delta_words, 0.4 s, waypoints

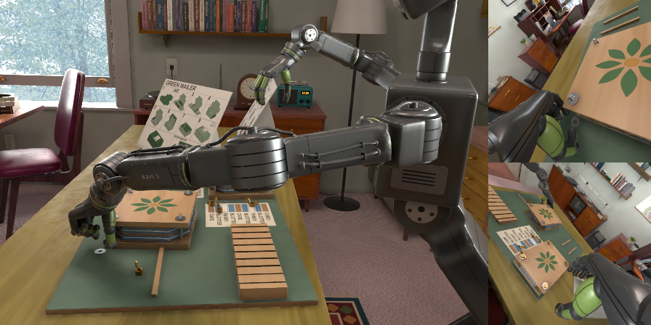R 99 237 1379, 0 100 0, -92 0 -40, 65, tips 15 7 124, 21 87 125, 4 87 125, -13 87 121, -27 90 109. L -301 474 868, 0 100 1, 75 0 -66, 16, tips 17 -25 106, 17 -68 107, 7 -44 74, -10 -40 66, -22 -40 59. Base. Camera 508, 1 31 95, 100 -2 0

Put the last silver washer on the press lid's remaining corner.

R right 0 tipaway 0 open 1t500500500i500500500m500500500r500500500l500500500 L left 8 down 26 away 4 close 1t499500500i500500500m500500500r500499499l500500500
